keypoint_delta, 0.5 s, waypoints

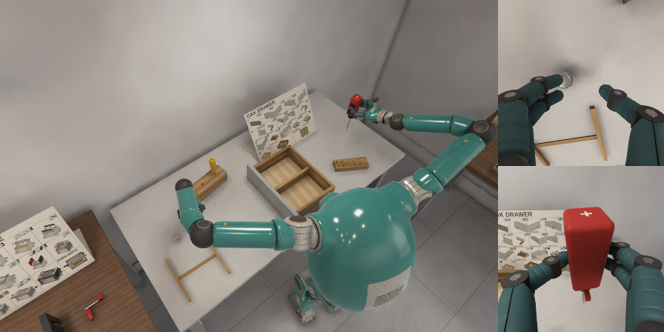R 491 1067 1149, -58 31 76, 79 -3 62, 34, tips 0 -21 142, 12 30 148, -12 31 148. L -285 1330 707, 0 100 -3, 95 1 31, 46, tips 0 32 145, 12 -31 146, -12 -31 146. Base. Camera 1403, -1 80 60, 100 2 0

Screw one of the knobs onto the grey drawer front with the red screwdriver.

R500500501511500509489501491t500539474i500460483m500460485 L474518477502500513498500499t500500500i500500500m500500500 B500500500
